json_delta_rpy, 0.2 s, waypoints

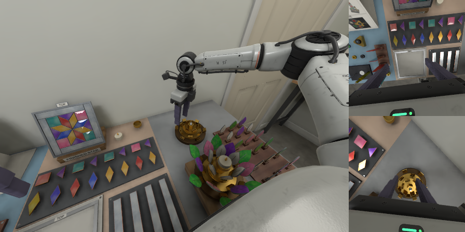R 510 -257 95, 4 2 -100, 50 -87 0, 62. L 350 270 219, 0 0 -100, 0 -100 0, 128. Base. Camera 145 -38 478, 67 -33 -66, -44 -90 0

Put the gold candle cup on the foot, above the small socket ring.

{"right": {"position": {"x": 30.9, "y": 46.9, "z": 2.0}, "rotation": {"roll": 2.3, "pitch": -3.8, "yaw": 3.2}, "grip": 0.44}, "left": {"position": {"x": 0.1, "y": 0.0, "z": 0.1}}, "base": {"forward": -0.1, "left": 0.1, "turn_left": 0.0}}
